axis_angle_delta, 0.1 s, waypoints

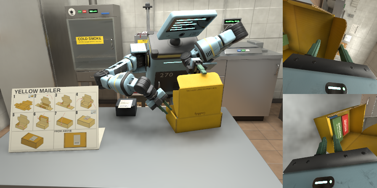R 516 -131 87, -5 65 -76, -7 75 65, 21. L 538 41 265, 96 9 -27, 27 2 96, 60. Base. Camera 1484 -357 583, -92 8 -37, 10 99 -4

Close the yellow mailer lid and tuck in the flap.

right position: -0.1 0.0 -0.6; rotation: -0.96 0.27 0.05 1.1; gripper: 2.0
left position: -1.2 -0.2 1.7; rotation: -0.11 0.99 0.00 9.9
base: 0.0 0.0 0.0
